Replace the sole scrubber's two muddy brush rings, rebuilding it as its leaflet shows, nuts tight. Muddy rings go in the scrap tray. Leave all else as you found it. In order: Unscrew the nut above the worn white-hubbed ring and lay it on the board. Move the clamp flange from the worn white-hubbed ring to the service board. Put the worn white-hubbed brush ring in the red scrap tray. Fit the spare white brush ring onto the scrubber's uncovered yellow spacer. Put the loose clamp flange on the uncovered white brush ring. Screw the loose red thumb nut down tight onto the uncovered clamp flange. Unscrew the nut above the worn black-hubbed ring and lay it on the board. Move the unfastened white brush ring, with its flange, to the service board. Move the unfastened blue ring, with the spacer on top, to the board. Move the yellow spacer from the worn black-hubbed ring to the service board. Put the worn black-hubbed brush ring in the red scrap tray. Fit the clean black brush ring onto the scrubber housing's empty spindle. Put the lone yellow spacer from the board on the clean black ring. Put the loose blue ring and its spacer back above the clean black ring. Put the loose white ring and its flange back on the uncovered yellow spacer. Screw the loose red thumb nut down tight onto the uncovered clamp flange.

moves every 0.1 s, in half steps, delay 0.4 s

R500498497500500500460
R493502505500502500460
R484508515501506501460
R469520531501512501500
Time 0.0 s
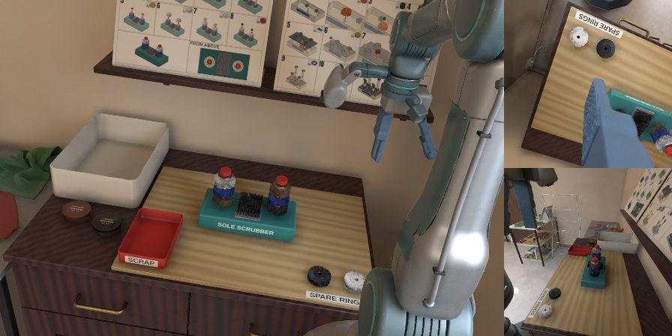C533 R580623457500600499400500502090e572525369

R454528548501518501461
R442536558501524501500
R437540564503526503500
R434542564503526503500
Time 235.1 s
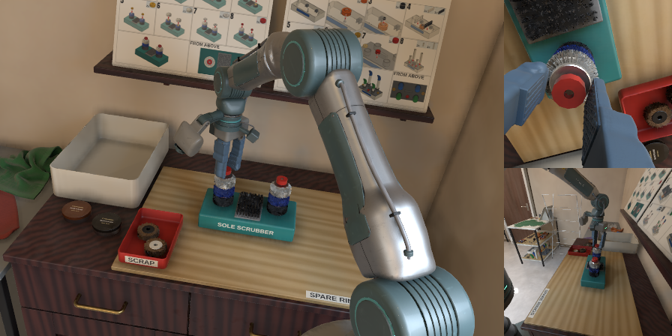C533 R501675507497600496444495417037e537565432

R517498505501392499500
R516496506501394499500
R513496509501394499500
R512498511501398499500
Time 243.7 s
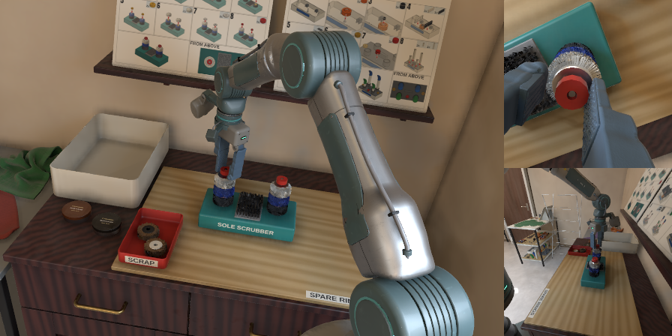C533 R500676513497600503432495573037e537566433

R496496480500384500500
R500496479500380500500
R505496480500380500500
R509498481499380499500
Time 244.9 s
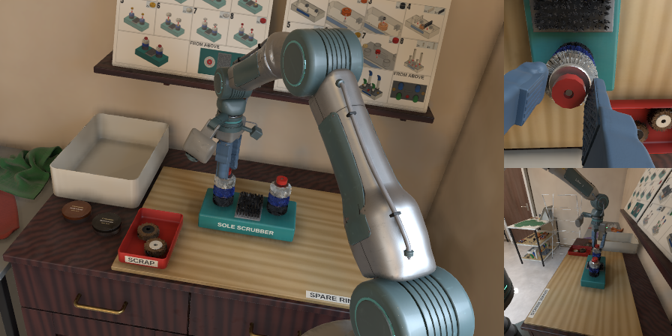C533 R502676506499600496471496404037e537565432

R515496511500380497500
R512498511501386499500
R506498508500420500500
R500496506500458500463
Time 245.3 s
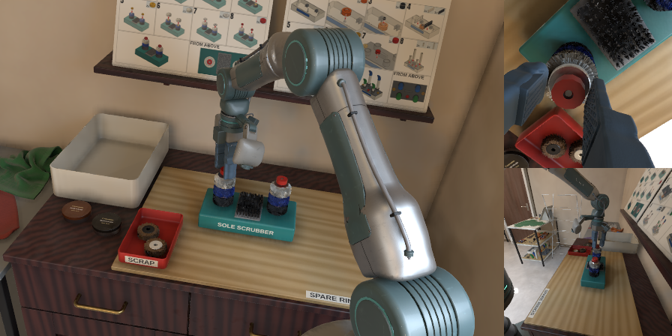C533 R506676507502600496555495417037e538565433

R497496503501484499500
R499496499
hold
hold
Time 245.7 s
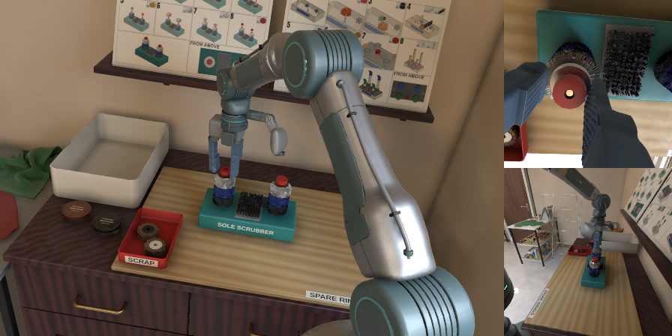C533 R507676509505600498596495471037e538566433

hold
R500496492501546501500
R498496487501590501500
R495498488500610503500
R492496488500612503500
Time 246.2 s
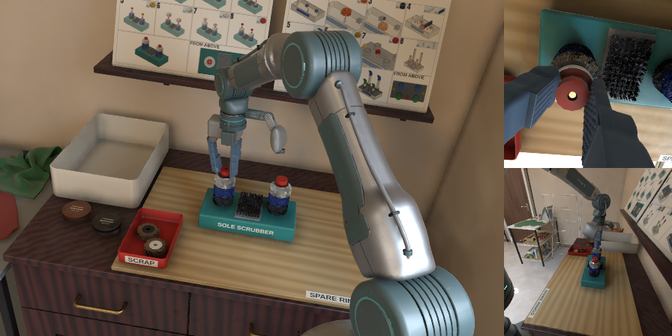C533 R506676510506600498597494475027e537566433

R491496489500612503500
R490496493500612503500
R488496495500612503500
R489496498503612503500
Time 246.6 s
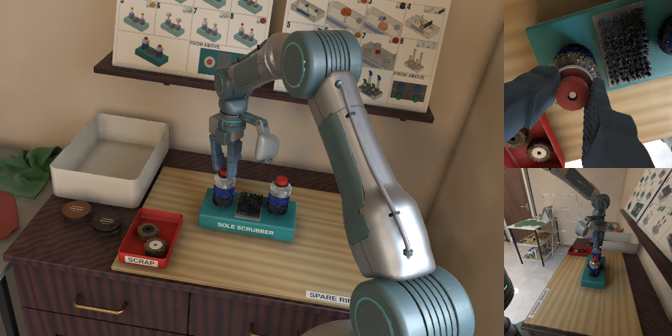C533 R506676508504600496571494430027e537566433

R489496501503610503500
R489496503501610501500
R492496506501612501500
R493496507501612501500
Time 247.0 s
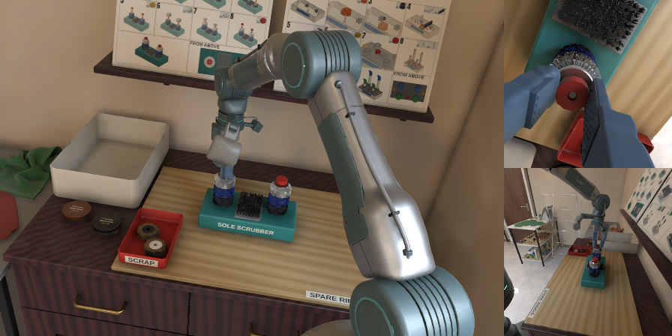C533 R503676507501600494496494400027e537566433

R496496510503612503500
R498496511503612503500
R501496511501610501500
R503496511501610501500
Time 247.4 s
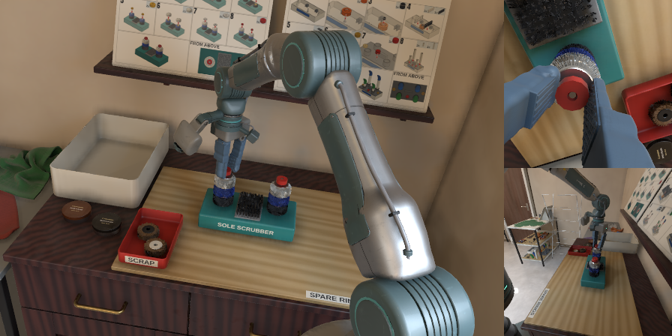C533 R500676508497600496424495435027e537566433

R506496511501612501500
R508496510501604501510
R507496504501566501500
hold
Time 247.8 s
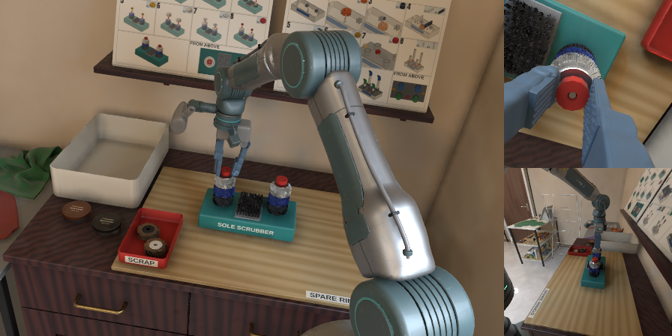C533 R499676511495600501402495521027e537566433

hold
R503498497
R501498499501490499500
R499498499501474499500
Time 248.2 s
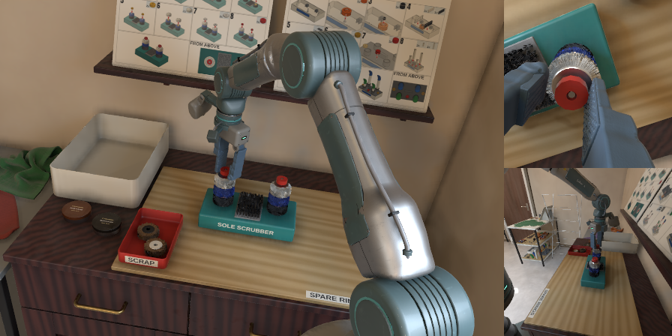C533 R500676513496600503431495572037e537566433

R493496493500436500500
R492496485499400499500
R496498480500382500500
R500498479500378500500
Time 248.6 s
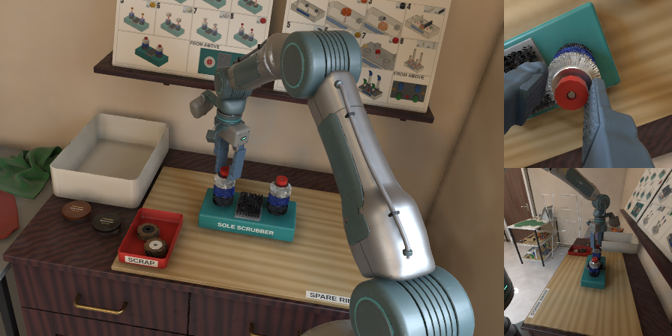C533 R500676513497600504430495571037e537566433

R506496478500378500500
R509496481499380499500
R512498484499380499500
R515498484499380499500
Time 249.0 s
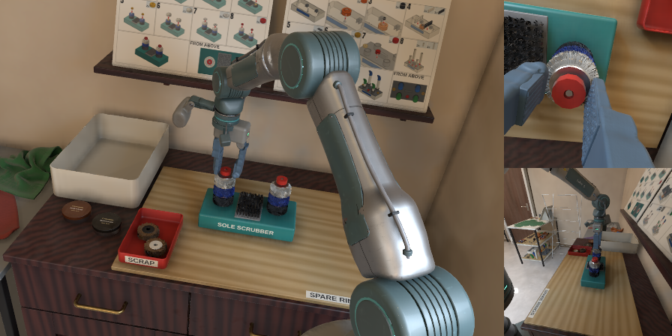C533 R499676511495600501401495516037e537566433

R519498488499380499500
R521496492499380499500
R520498496499380499500
R520498499500380500500
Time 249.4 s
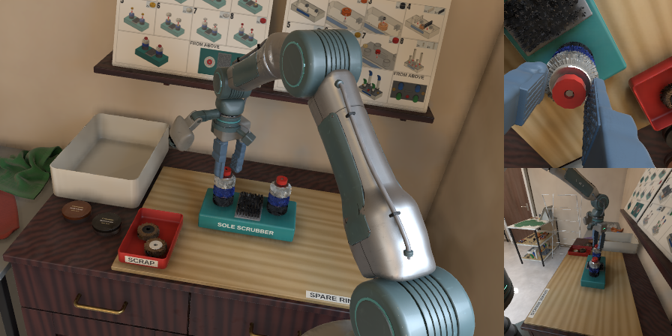C533 R500676508496600497426496433037e537566433

R519498503500380500500
R517496508500380500500
R515496511500378497500
R513498512501386499500
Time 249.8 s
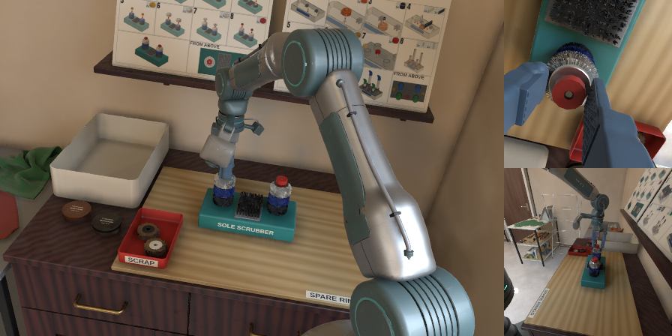C533 R503676506500600495505495400037e537565433

R505498510501420499500
R499496504501456499463
R497496500
R500496500500496500500
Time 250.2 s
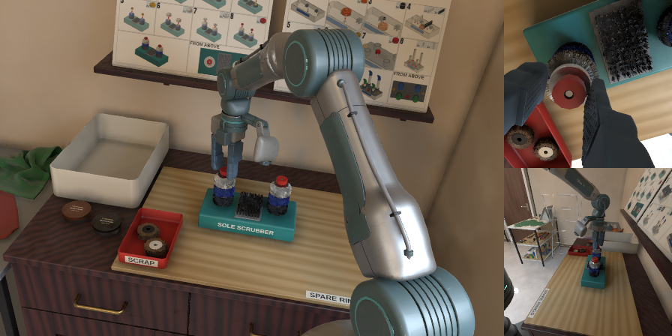C533 R507676508504600497581495441037e538566433

R501496499
hold
hold
R501496493501546501500
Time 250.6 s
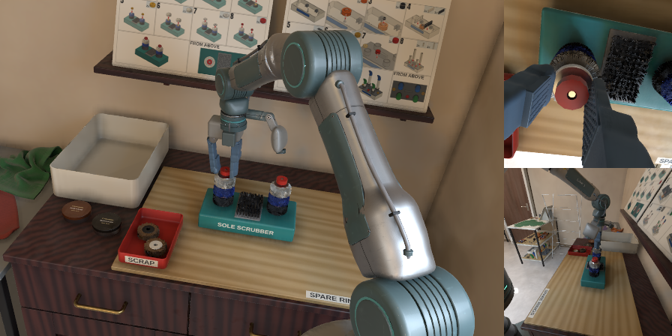C533 R506676510505600499597495478027e537566433

R498496487501592501500
R494496486501612501500
R492496488500614503500
R490496491500614503500
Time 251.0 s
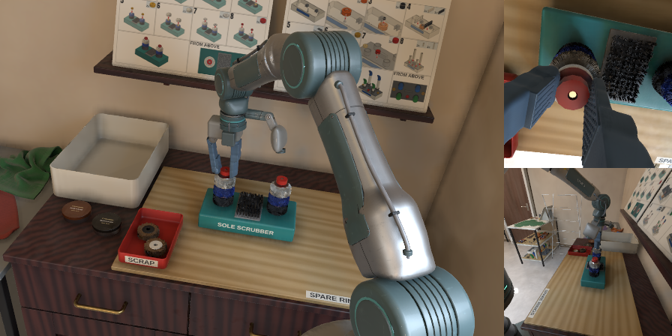C533 R506676510505600498597494475027e537566433

R490496493500612503500
R490496496501612501500
R489496498501612501500
R490496502501612501500
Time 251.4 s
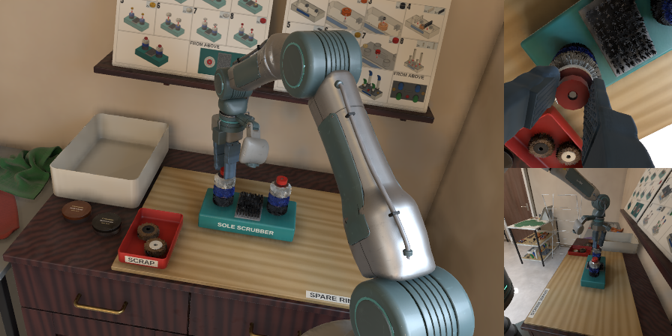C533 R505676507503600495548494412027e537566433

R490496505501612501500
R492496506503612503500
R495496509503612503500
R496496510501612501500
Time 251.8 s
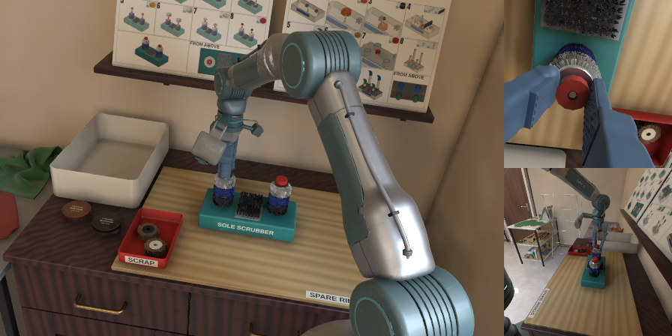C533 R502676507499600495468495405027e537566433

R499496510501614501500
R501496511501614501500
R503496511501612501500
R508496510501612501500
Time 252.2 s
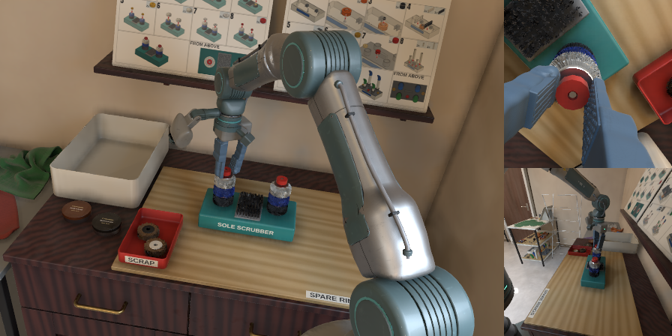C533 R500676509495600498405495469027e537566433

R509496508501604501510
R507496504501566501500
hold
R503496497501504499500
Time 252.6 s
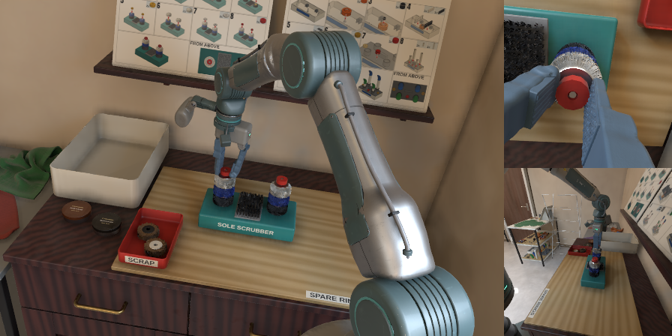C533 R500676512496600502409495540027e537566433

R503496497500498500500
R500496497500490500500
R497496497500474500500
R493498493500442500500
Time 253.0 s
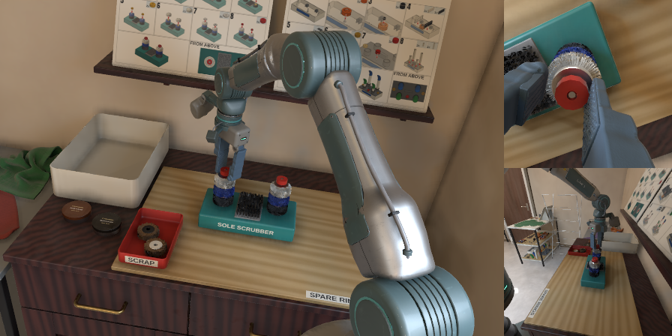C533 R500676513497600504432495573037e537566433

R492498488500410500500
R496498483500394500500
R499496480500390500500
R503496481500392500500
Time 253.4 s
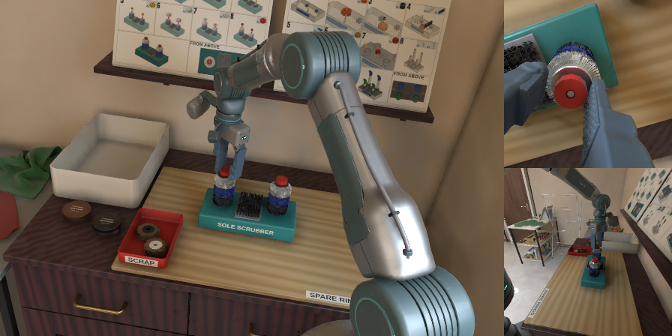C533 R500676513496600503422495563037e537567433

R506496481500392500500
R510498482500392500500
R512498484499392499500
R515498486499392499500
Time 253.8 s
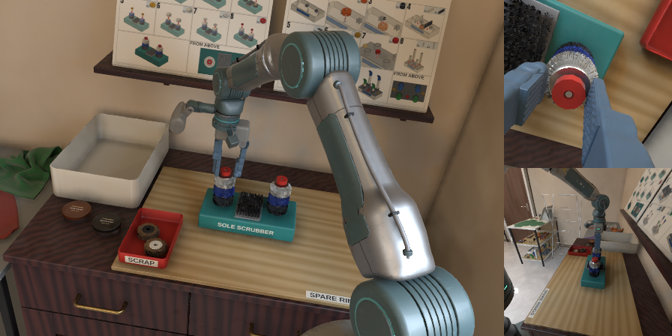C533 R499676510495600500401495491037e537566433

R517498491499390499500
R519496493499392499500
R518496495500392500500
R518498498500392500500
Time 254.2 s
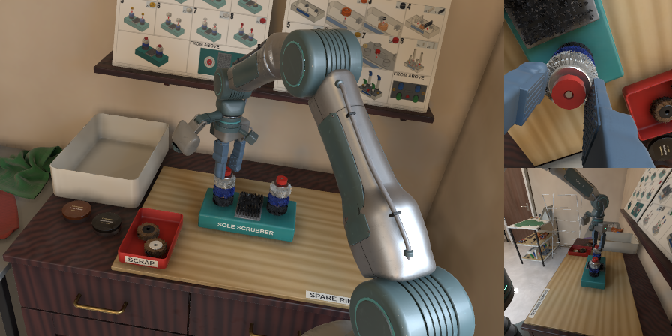C533 R501676507497600496445495417037e537565432

R518498500500392500500
R516498506500392497500
R516496509501392499500
R512496511501392499500
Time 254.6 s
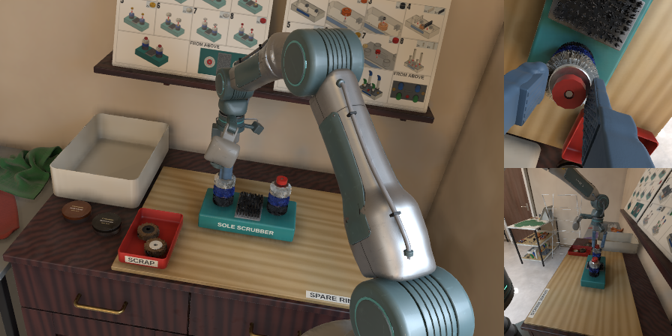C533 R503676506500600495512495401037e538565433

R512496511501396499500
R503498508500426500500
R499498504500460500463
R497496500501484499500
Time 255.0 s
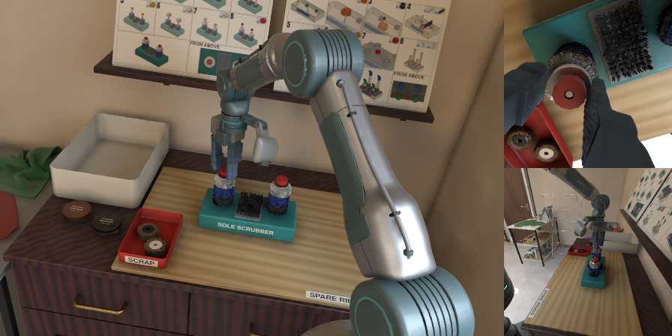C533 R506676508503600497579495439037e538566433

hold
hold
hold
hold
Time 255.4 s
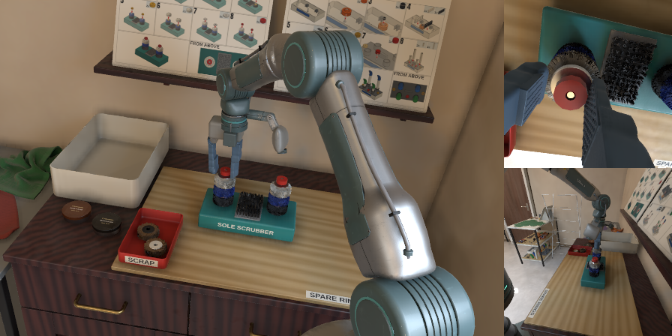C533 R507676510505600498598495482034e538566433

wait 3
R501492496
hold
hold
R500492492499546501500
R498492487500592503500
R495492485501614501500
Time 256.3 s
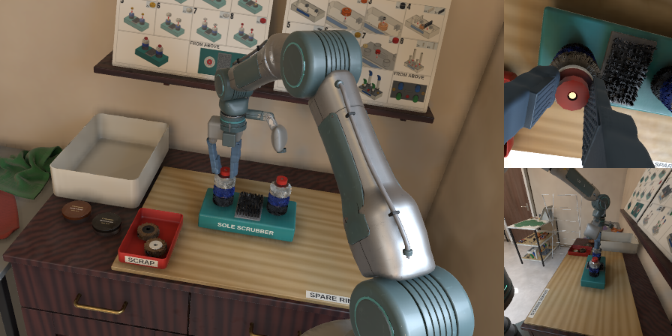C533 R506676510505600499598494482027e537566433

R492492488500614503500
R491492489500614503500
R490492491500614503500
R488492495500614503500
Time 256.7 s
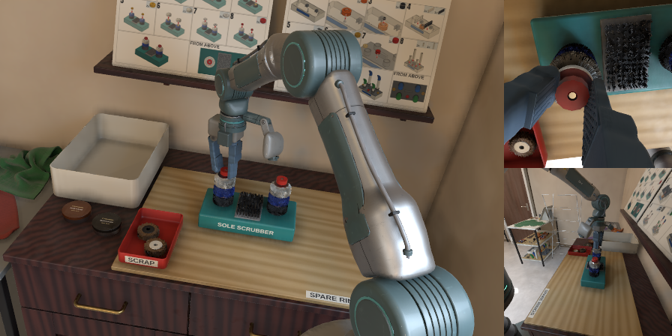C533 R506676509505600497582495443027e537566433

R489492498500612503500
R489492501501612501500
R490492502501614501500
R490492505503614503500
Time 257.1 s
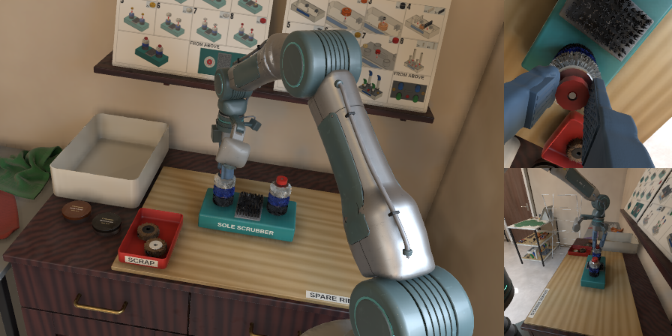C533 R503676507501600495511495401027e537566433

R493492507503614503500
R495492509501614501500
R498492509501614501500
R502492510501612501500
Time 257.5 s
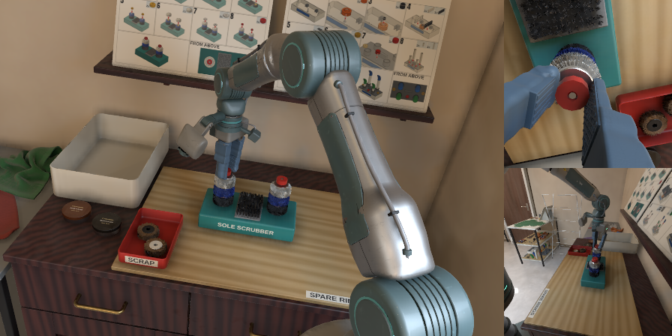C533 R501677508497600496434495425027e537566433

R505492510501614501500
R508492510501616501500
R509492508501608501500
R507492504501570501500
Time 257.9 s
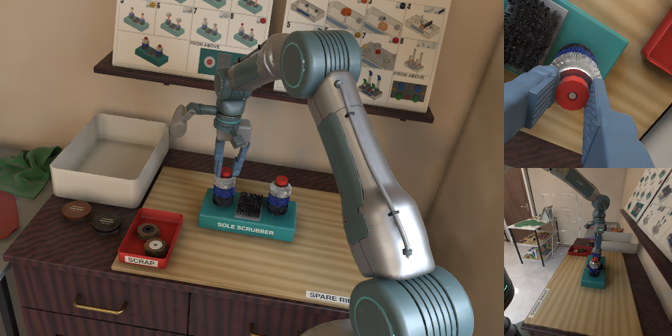C533 R499677510495600500400495498027e537566433

hold
hold
hold
R504494498500502500510
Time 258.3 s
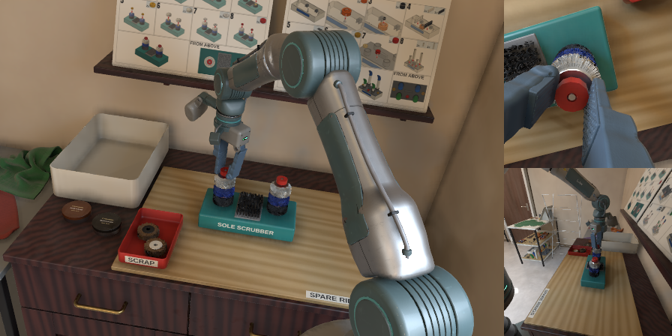C533 R500676513496600503427495568028e537566433

hold
hold
R506496497499502499500
hold
R504498496
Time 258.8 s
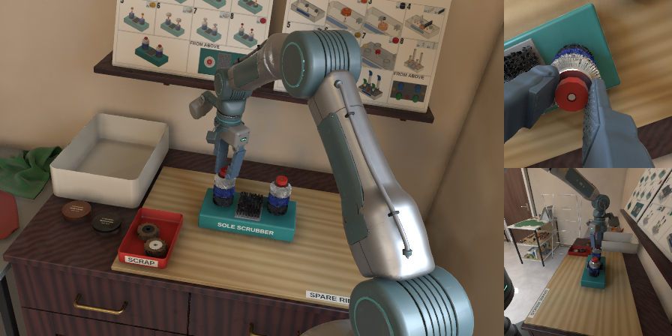C533 R500676513496600504430495572028e537566433

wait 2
R501496499
R500492500
R500480500
R501464496500500500540
R505446486500500500540
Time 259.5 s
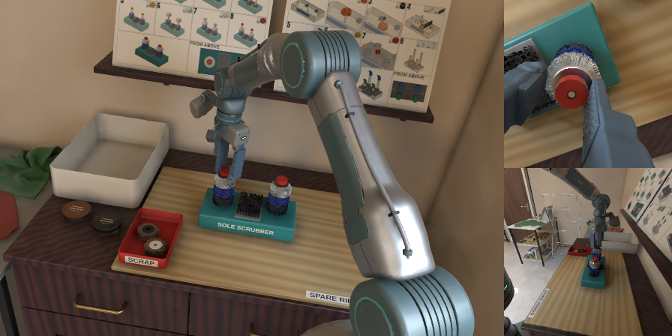C533 R500676513497600503431495573038e537566433

R513436471500500500540
R524432452500500500540
R533432433500500500531
R538434422
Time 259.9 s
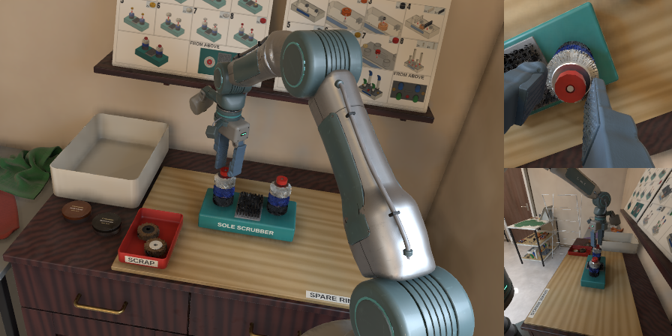C533 R500672513497600503431495573038e537565432

R540440417
R537446420
R534454426
R528464442
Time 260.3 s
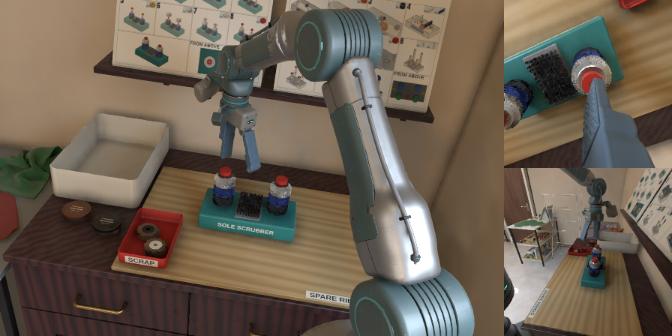C533 R504659504497600504431495573090e542553423

R521476459
R512488481
hold
R503498497
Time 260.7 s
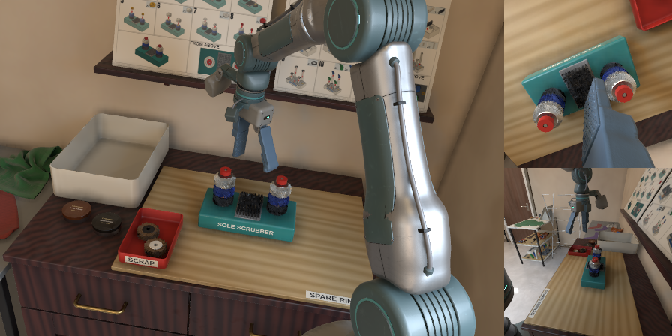C533 R511648488496600504431494573090e549540408

hold
hold
hold
R501496499
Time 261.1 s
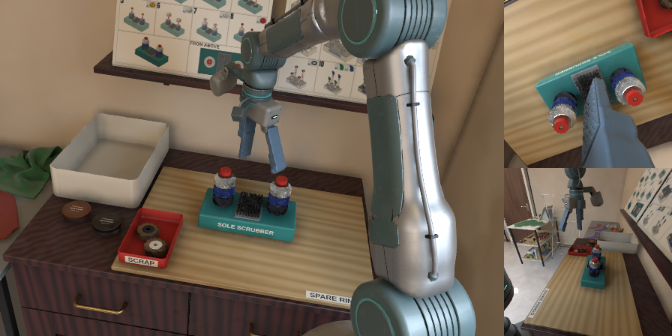C533 R514645483497600503431495573090e551537403

hold
hold
hold
hold
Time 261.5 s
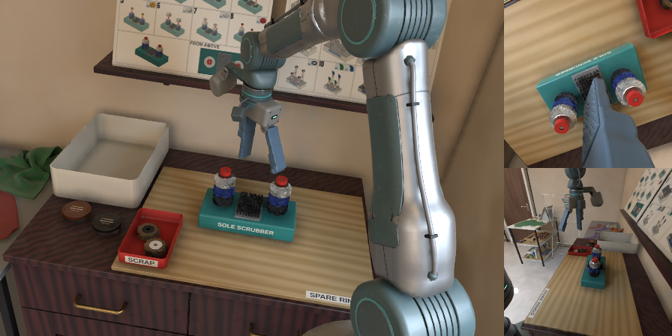C533 R514645483497600503431495573090e551537403

hold
hold
hold
hold
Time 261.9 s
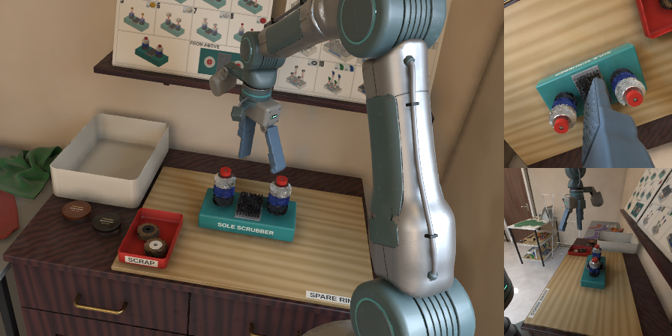C533 R514645483497600503431495573090e551537403

hold
hold
hold
hold
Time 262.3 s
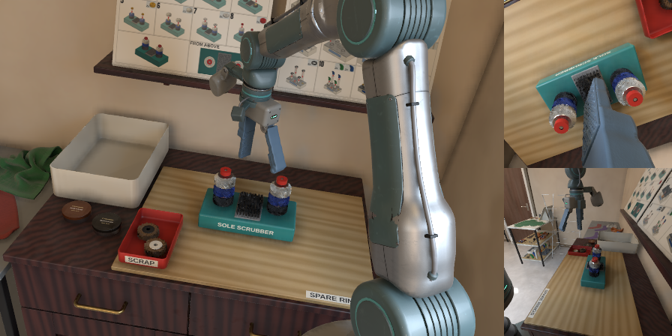C533 R514645483497600503431495573090e551537403

done
